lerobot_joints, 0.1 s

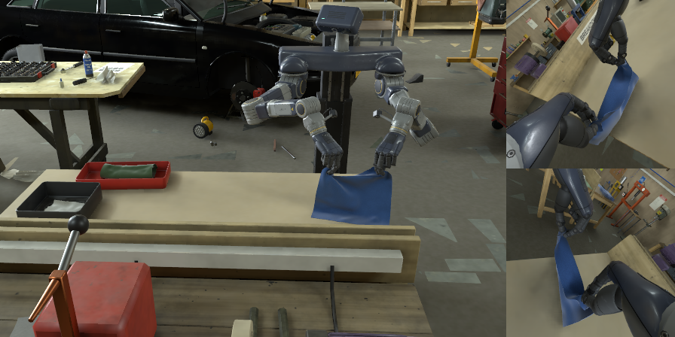R joints 27 85 -70 68 79 -69 -2, 632 -87 993, 0 0 -100, 77 64 0, 0, tips 19 39 124, 19 49 125, 7 46 124, -10 43 56, -22 42 51. L joints 17 70 -41 68 53 -85 -10, 634 90 993, 0 0 -100, -77 64 0, 0, tips 17 -43 122, 23 -57 125, 7 -55 124, -10 -43 56, -22 -42 51. Torso joints 528. Base. Camera 2219 -291 1744, -90 -4 -43, -4 100 -1
{"right_j1.pos": 27.5, "right_j2.pos": 84.9, "right_j3.pos": -70.5, "right_j4.pos": 68.1, "right_j5.pos": 78.9, "right_j6.pos": -68.8, "right_j7.pos": -2.0, "right_grip.pos": 0, "right_thumb_x.pos": 19.1, "right_thumb_y.pos": 39.3, "right_thumb_z.pos": 124.3, "right_index_x.pos": 18.6, "right_index_y.pos": 48.6, "right_index_z.pos": 124.9, "right_middle_x.pos": 7.2, "right_middle_y.pos": 46.3, "right_middle_z.pos": 124.4, "right_ring_x.pos": -9.8, "right_ring_y.pos": 42.6, "right_ring_z.pos": 55.6, "right_little_x.pos": -22.1, "right_little_y.pos": 41.7, "right_little_z.pos": 50.9, "left_j1.pos": 17.2, "left_j2.pos": 70.0, "left_j3.pos": -40.8, "left_j4.pos": 68.1, "left_j5.pos": 53.1, "left_j6.pos": -85.4, "left_j7.pos": -9.9, "left_grip.pos": 0, "left_thumb_x.pos": 17.3, "left_thumb_y.pos": -43.4, "left_thumb_z.pos": 121.8, "left_index_x.pos": 23.4, "left_index_y.pos": -56.9, "left_index_z.pos": 125.4, "left_middle_x.pos": 6.6, "left_middle_y.pos": -54.8, "left_middle_z.pos": 124.3, "left_ring_x.pos": -10.5, "left_ring_y.pos": -43.2, "left_ring_z.pos": 56.0, "left_little_x.pos": -21.7, "left_little_y.pos": -41.8, "left_little_z.pos": 50.9, "t1.pos": 527.5, "forward.pos": 0.0, "left.pos": 0.0, "turn_left.pos": 0.0}

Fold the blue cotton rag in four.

{"right_j1.pos": 30.5, "right_j2.pos": 83.4, "right_j3.pos": -71.1, "right_j4.pos": 74.3, "right_j5.pos": 77.2, "right_j6.pos": -69.0, "right_j7.pos": 1.6, "right_grip.pos": 0, "right_thumb_x.pos": 18.3, "right_thumb_y.pos": 64.6, "right_thumb_z.pos": 112.9, "right_index_x.pos": 18.9, "right_index_y.pos": 35.4, "right_index_z.pos": 119.7, "right_middle_x.pos": 5.1, "right_middle_y.pos": 37.0, "right_middle_z.pos": 117.8, "right_ring_x.pos": -10.0, "right_ring_y.pos": 42.0, "right_ring_z.pos": 55.8, "right_little_x.pos": -21.5, "right_little_y.pos": 41.0, "right_little_z.pos": 51.2, "left_j1.pos": 18.5, "left_j2.pos": 67.1, "left_j3.pos": -41.3, "left_j4.pos": 73.4, "left_j5.pos": 52.4, "left_j6.pos": -86.6, "left_j7.pos": -8.2, "left_grip.pos": 0, "left_thumb_x.pos": 18.0, "left_thumb_y.pos": -60.4, "left_thumb_z.pos": 113.8, "left_index_x.pos": 21.0, "left_index_y.pos": -43.9, "left_index_z.pos": 120.2, "left_middle_x.pos": 5.9, "left_middle_y.pos": -45.5, "left_middle_z.pos": 119.0, "left_ring_x.pos": -10.7, "left_ring_y.pos": -43.4, "left_ring_z.pos": 55.8, "left_little_x.pos": -21.2, "left_little_y.pos": -41.8, "left_little_z.pos": 50.8, "t1.pos": 527.6, "forward.pos": 0.0, "left.pos": -0.2, "turn_left.pos": 0.0}
